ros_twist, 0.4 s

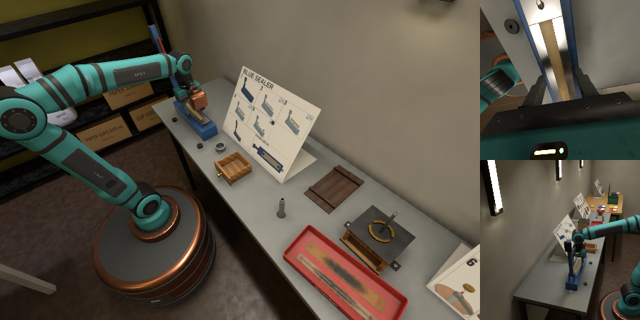R 475 -24 91, 0 0 -100, 95 -31 0, 56. Base. Camera -87 -796 710, 50 46 -74, 60 -80 -9

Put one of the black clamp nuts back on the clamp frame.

twist: {linear: {x: -0.071, y: -0.080, z: 0.094}, angular: {x: 0.00, y: 0.01, z: -0.12}}
gripper: {position: 0.056}
cmd_vel: {linear: {x: 0.000, y: 0.000}, angular: {z: 0.000}}
